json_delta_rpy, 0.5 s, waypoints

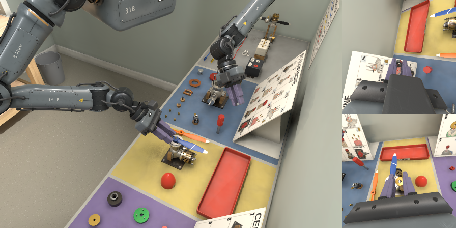R 339 -120 155, 68 41 -61, 51 -86 0, 23. L 413 153 207, 72 -25 -65, -69 -28 -67, 16. Base. Camera 759 -510 838, -52 48 -71, 67 74 2

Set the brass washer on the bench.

{"right": {"position": {"x": 6.0, "y": -70.5, "z": -58.0}, "rotation": {"roll": 0.1, "pitch": 0.0, "yaw": 0.1}, "grip": 0.00}, "left": {"position": {"x": 0.2, "y": -0.3, "z": 0.1}, "rotation": {"roll": 0.1, "pitch": 0.1, "yaw": -0.3}, "grip": 0.00}, "base": {"forward": 0.3, "left": 0.4, "turn_left": 0.0}}
